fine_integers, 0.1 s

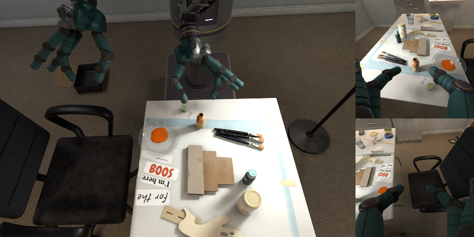R 637 -444 273, 74 -9 -67, -13 -99 -1, 70, tips 0 -51 232, 37 164 206, 0 48 235, -37 161 210. L 622 -36 117, 85 12 -51, 12 -99 -4, 89, tips 0 60 232, 37 -164 207, 0 -57 234, -37 -164 207. Camera 1168 -69 808, -53 -6 -84, -2 100 -6
63673,-44413,27282,28203,-1903,12557,7046,0,-5060,23195,3685,16398,20638,0,4817,23457,-3685,16091,20966,62217,-3647,11715,-26490,-1264,-15000,8873,0,5981,23165,3685,-16387,20700,0,-5722,23422,-3685,-16388,20699

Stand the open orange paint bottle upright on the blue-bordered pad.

63630,-44409,27318,28187,-1922,12545,7098,0,-5129,23189,3685,16399,20635,0,4885,23450,-3685,16502,20573,59535,-2145,16002,-27358,-263,-14772,8971,0,6015,23168,3685,-16380,20706,0,-5736,23424,-3685,-16381,20706
